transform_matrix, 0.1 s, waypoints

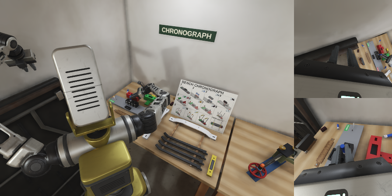R 603 -332 101, 42 76 -50, 87 -49 0, 13. L 518 236 539, 57 0 -82, 0 -100 0, 26. Base. Camera -395 -17 886, 72 -34 -61, -43 -90 -1
right matrix: 0.246 0.874 0.419 0.603 0.436 -0.486 0.757 -0.332 0.865 -0.004 -0.501 0.101; gripper: 0.013
left matrix: 0.820 0.001 0.573 0.518 0.003 -1.000 -0.002 0.236 0.573 0.003 -0.820 0.539; gripper: 0.026
base: 0.000 0.000 0.000

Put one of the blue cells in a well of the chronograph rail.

right matrix: 0.246 0.876 0.416 0.603 0.444 -0.483 0.755 -0.331 0.862 -0.001 -0.507 0.097; gripper: 0.008
